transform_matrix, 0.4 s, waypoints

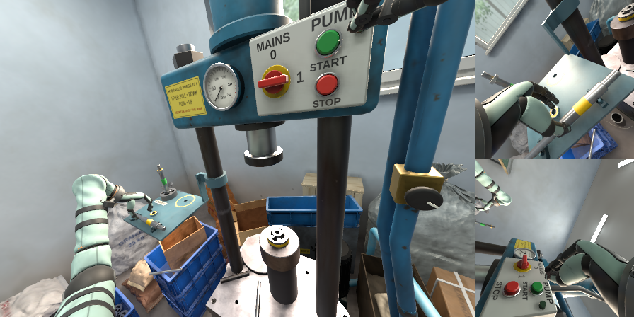R 409 96 1364, 68 69 -23, -52 68 52, 0, tips 12 33 104, 18 40 105, 4 40 105. L 284 747 956, 0 -1 -100, -98 -18 0, 40, tips 13 -13 105, 17 -65 105, 3 -65 106. Base. Head 43 10. Camera 195 67 1311, 66 67 -34, 66 -73 -16
right matrix: -0.516 -0.517 0.683 0.409 0.240 0.678 0.695 0.096 -0.822 0.522 -0.226 1.364; gripper: 0.000; thumb: 0.012 0.033 0.104; index: 0.018 0.040 0.105; middle: 0.004 0.040 0.105
left matrix: 0.182 -0.983 -0.001 0.284 -0.983 -0.182 -0.007 0.747 0.007 0.002 -1.000 0.956; gripper: 0.040; thumb: 0.013 -0.013 0.105; index: 0.017 -0.065 0.105; middle: 0.003 -0.065 0.106
base: 0.000 0.000 0.000
head: 0.754 0.168

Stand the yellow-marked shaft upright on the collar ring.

right matrix: -0.516 -0.517 0.683 0.408 0.240 0.678 0.695 0.095 -0.822 0.522 -0.226 1.364; thumb: 0.012 0.036 0.103; index: 0.018 0.042 0.105; middle: 0.004 0.041 0.105
left matrix: 0.182 -0.983 0.005 0.283 -0.983 -0.182 -0.002 0.752 0.003 -0.004 -1.000 0.951; thumb: 0.013 -0.014 0.104; index: 0.017 -0.066 0.105
head: 0.752 0.170
